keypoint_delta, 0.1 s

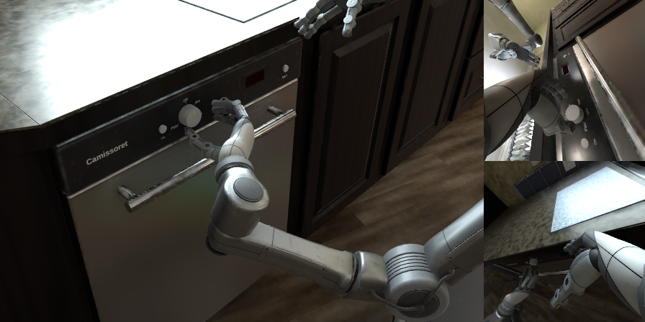R 160 404 972, -56 54 -62, -59 27 76, 104, tips 9 -10 133, 25 112 135, 7 113 135, -11 113 131. L -68 547 839, -71 0 71, -69 21 -69, 55, tips 13 -16 134, 25 -86 135, 6 -87 135, -11 -87 131. Camera 1357, 0 60 80, 100 0 0

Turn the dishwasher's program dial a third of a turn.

R500500500500500500500500500 L492496509503500503497502497t500500500i500501500m500500500r500501500
